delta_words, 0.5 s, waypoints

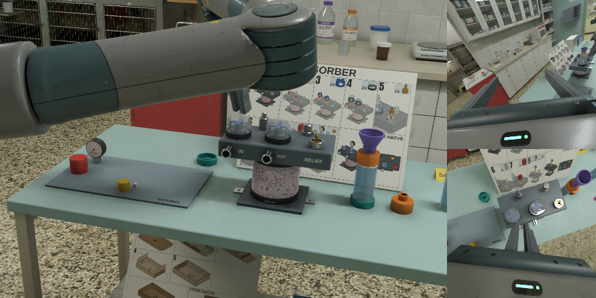R 48 337 1099, 23 94 25, 75 0 -66, 12. L -518 132 1315, 81 20 55, 53 17 -83, 128. Base. Camera 575, 1 37 93, 100 -3 0

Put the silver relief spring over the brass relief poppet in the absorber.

R right 144 up 11 near 9 cw 8 close 4 L right 0 B500500500
